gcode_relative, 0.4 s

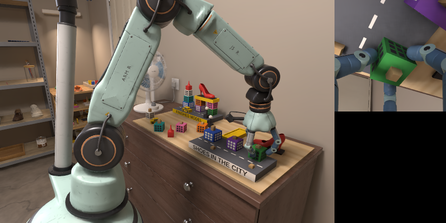R 411 -199 948, 15 0 -99, 99 -1 15, 45, tips 0 -26 146, 28 16 146, -28 16 147. Base. Camera -187 -481 1275, 58 76 -30, 79 -61 -1

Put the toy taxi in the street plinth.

G91 G1 X-0.5 Y6.6 Z40.0 A-0.1 B0.3 C1.2 S59.0
M100 (thumb) 0.0 -8.1 0.6
M100 (index) 3.8 2.4 0.2
M100 (middle) -2.8 2.3 0.1
